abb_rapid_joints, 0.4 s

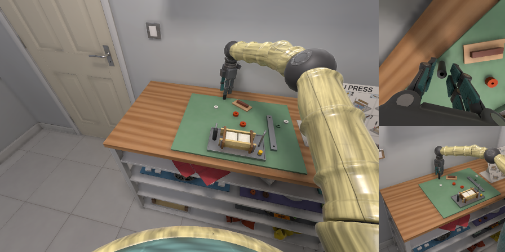R joints 103 11 44 41 -47 -73 -91, 1031 -175 80, 0 0 -100, -94 -34 0, 35. Torso joints 649. Base. Camera 132 4 641, 71 3 -70, 5 -100 0
MoveAbsJ [102.8,11.1,43.7,41.4,-47.4,-73.3,-91.2], vmax, fine, tool0;
g_MoveTo 34.5;
Set_torso [648.7];
Set_base [0.0,0.0,0.0];

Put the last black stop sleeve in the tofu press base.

MoveAbsJ [102.7,11.0,43.7,41.3,-47.4,-73.3,-91.2], vmax, fine, tool0;
g_MoveTo 0.5;
Set_base [-0.1,0.0,0.0];
